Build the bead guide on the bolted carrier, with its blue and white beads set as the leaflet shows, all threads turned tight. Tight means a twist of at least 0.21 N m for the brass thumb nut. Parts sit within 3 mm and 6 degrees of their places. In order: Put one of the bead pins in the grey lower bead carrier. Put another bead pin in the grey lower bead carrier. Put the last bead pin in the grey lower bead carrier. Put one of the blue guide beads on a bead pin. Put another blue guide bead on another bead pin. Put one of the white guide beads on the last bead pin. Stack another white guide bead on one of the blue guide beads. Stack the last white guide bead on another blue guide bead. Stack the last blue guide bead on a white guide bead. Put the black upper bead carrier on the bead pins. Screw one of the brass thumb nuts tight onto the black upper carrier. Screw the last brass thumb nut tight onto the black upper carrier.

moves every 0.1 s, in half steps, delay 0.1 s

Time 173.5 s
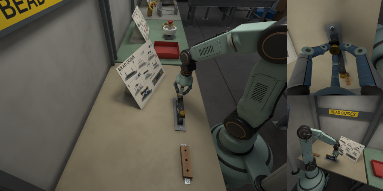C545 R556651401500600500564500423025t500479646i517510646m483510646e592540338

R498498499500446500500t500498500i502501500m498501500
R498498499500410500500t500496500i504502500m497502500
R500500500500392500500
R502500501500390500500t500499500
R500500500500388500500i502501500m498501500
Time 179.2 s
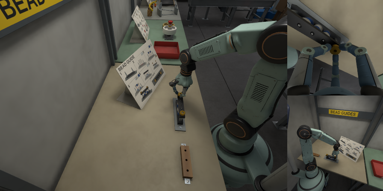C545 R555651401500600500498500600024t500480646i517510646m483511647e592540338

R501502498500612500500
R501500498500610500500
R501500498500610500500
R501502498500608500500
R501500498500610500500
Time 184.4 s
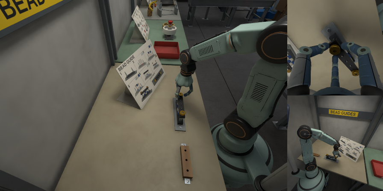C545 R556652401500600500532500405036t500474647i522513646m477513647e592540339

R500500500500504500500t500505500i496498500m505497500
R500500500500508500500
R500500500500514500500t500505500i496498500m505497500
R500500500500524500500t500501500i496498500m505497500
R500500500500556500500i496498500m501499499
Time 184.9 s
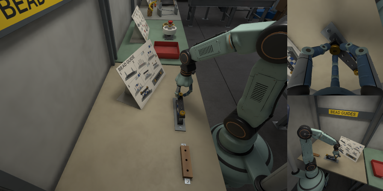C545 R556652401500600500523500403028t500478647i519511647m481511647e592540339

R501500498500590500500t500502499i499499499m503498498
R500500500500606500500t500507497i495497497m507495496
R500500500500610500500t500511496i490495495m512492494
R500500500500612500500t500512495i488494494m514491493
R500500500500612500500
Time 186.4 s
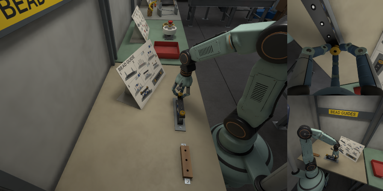C545 R555652401500600500459500591024t500480646i517510646m483511647e592540339

R501500498499610502500
R501500498499610502500i487494494m512489493
R501500498500610500500
R501500498500610500500
R501500498500612500500
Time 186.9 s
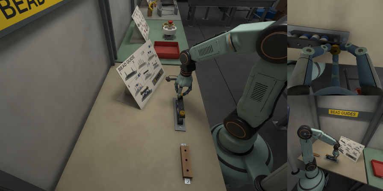C545 R555652401500600500548500587024t500480646i518510646m483511647e592540339

R501500498500610500500
R501500498500608500500
R501498498500610500500
R501498498500612500500
R501500498500612500500
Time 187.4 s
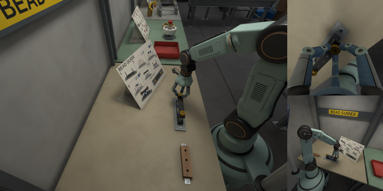C545 R556652401500600500600500503024t500480647i518510646m483510647e592540339

R501500498500612500500
R500498500500602500500
R500498500500562500500i488495495
R500500500500524500500
hold
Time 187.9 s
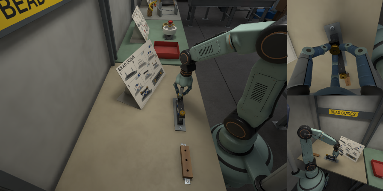C545 R556652401500600500565500424024t500479647i517510646m483510647e592540339

hold
R500498500500494500500t500508497i491496496m509493495
R500498500500482500500t500503499i497499499m503497499
R500500500500446500500t500499500i501500500m499501500
R498500499500408500500t500497500i503501500m498502500
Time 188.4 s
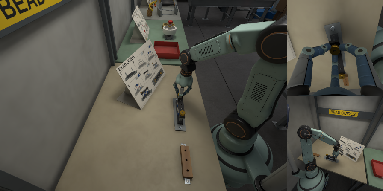C545 R556652401500600500571500430026t500479647i517511646m482509647e592540339

R500500497500392500500t500495500i505502500m497503500
R500500500500390500500
R500500500500388500500t500498500
R500500500500388500500i501500500m498501500
R500500500500390500500m499501499
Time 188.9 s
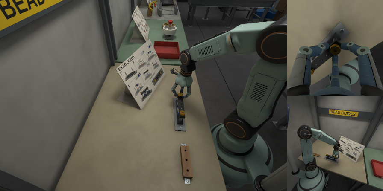C545 R555652401500600500597500523035t500474647i522513646m478512647e592540339

R500500500500388500500
R500500500500388500500
R500500500500390500500
R500500500500388500500
R500500500500386500500
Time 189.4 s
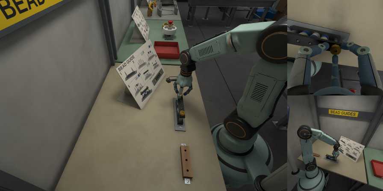C545 R555652401500600500539500592036t500474647i522513646m478513646e592540339

R502500501500388500500
R502500501500390500500
R500500500500388500500
R498500499500388500500
R500500500500390500500
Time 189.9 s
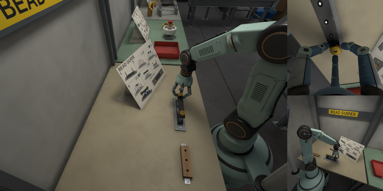C545 R556652401500600500431500573036t500474647i522513646m478513646e592540338

R500500500501386498500
R500500500501388498500
R500500500500390500500
R500500500500388500500
R500500500501396498500
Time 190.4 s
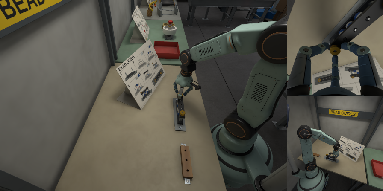C545 R556652401500600500401500487036t500474647i522513646m478513646e592540338

R500500500501434498500
R500500500500476500500
hold
hold
R500500500500504500500t500506499i496498500m504498500
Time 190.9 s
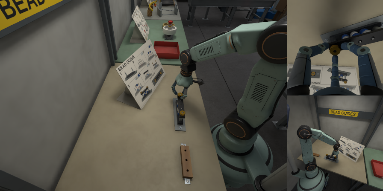C545 R556652401500600500420500440036t500474647i522513646m478513646e592540338

R500500500500508500500
R500500500500514500500t500506500i496498500m504497500
R500500500500522500500t500502500i496498500m501499500
R500500500500554500500t500499500i496498500m499500500
R500500500500586500500t500505498i495497498m506496498
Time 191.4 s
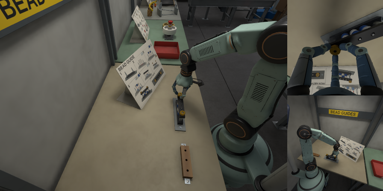C545 R556652401500600500411500454028t500479647i518510647m480512647e592540338

R500500500500602500500t500512495i487492493m515491493
R499500502499604502500t500519491i478489486m523486486
R500500500499604502500t500519490i476488485m524485485
R500500500500604500500
R500500500500606500500t500518491m522485486
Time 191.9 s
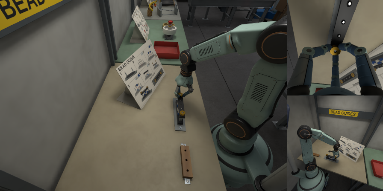C545 R556652401500600500411500545023t500481646i517508646m483511646e592540339

R500498500500606500500
R502498501500606500500
R502500501500602500500
R502500501500586500500
R502498501500572500500
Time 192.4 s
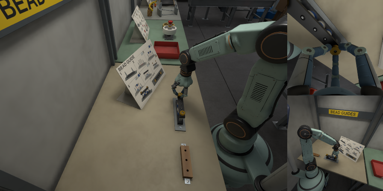C545 R555652401501600500485500599023t500481646i517508646m483511646e592540339

R503498500502564501500
R503500500502562501500
R503500500500562500500i476490485
R503498500500562500500
R503498500500562500500
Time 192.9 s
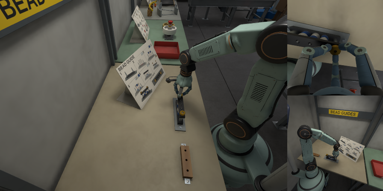C545 R555652401500600500545500589023t500481646i517508646m483511646e592540339

R503498500500562500500
R503498500500564500500
R503498500500562500500
R503498500500562500500
R504498498500562500500
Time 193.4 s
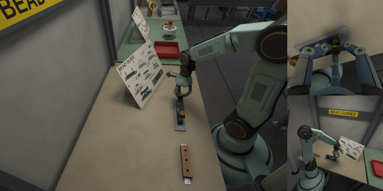C545 R555652401500600500584500555023t500481646i517509646m483511646e592540339

R504498498500562500500
R502498497500562500500
R502498497500562500500
R502498497500564500500
R502498497500562500500i475491486
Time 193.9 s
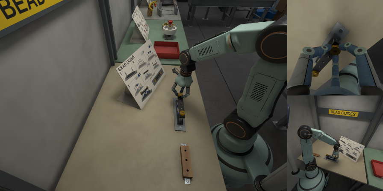C545 R555652401500600500600500493023t500481646i517508646m483511646e592540339

R502498497500564500500
R502498497500562500500
R502498497500564500500
R502498497500564500500t501518491i473495486m519481487
R502498497500560500500
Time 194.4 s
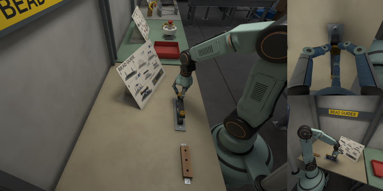C545 R555652401500600500579500439023t500481646i519504646m486515646e592540339

R502498497500538500500t501518491i472499486m516478487
hold
Rt501518490i472501486m516476486
Rt501518491i471502486
R501500498
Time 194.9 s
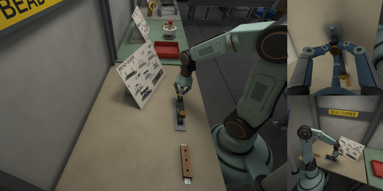C545 R556652401500600500564500423023t500481646i519503645m485514646e592540339

Rt501518491i471503486m517477486
hold
Rt501518491i470504486
R501500498500500500500t501515492i475498487m518484488
R501498496500496500500t500506497i490498496m508493496
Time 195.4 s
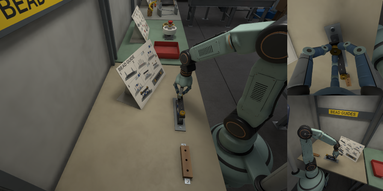C545 R555652401500600500564500423023t500482646i518505646m481510646e592540339

R501498496500490500500t500499500i501500500m500501500
R501498496498456499500t500497500i502502500m498502500
R501498496498414499500t500496500i503503500m496503500
R501500498500392500500m497502500
R501500498500386500500m499501500
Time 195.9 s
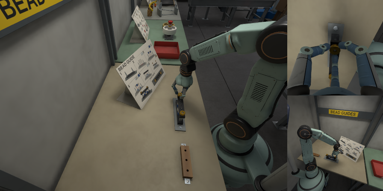C545 R556652401500600500591500459031t500477646i522507646m479512646e592540339

R500500500500386500500
R500500500500386500500i501501500
R500500500500388500500t500499500i501502500
R500500500500390500500i500502500
R500500500500424500500i500503500
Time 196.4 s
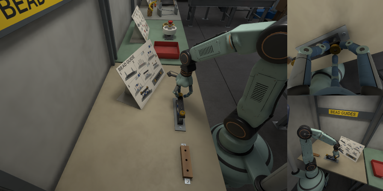C545 R556652401500600500580500560034t500476646i523508646m478512646e592540339

R500500500500470500500t500499500i500503500
Ri500503500
Rm500501500
Rt500502500i497500500m503499500
R500500500500504500500t500504500m504498500
R500500500500506500500i497499500
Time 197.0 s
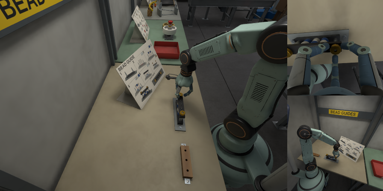C545 R556652401500600500564500577034t500475646i522512646m479513646e592540339

R500500500500512500500t500504500i497499500m504497500
R500500500500516500500t500504500i497498500m504497500
R500500500500524500500t500499500i501501500m504497500
R500500500500534500500t500505498i493496497m507496496
R500500500500540500500t500512495i484492492m515491491
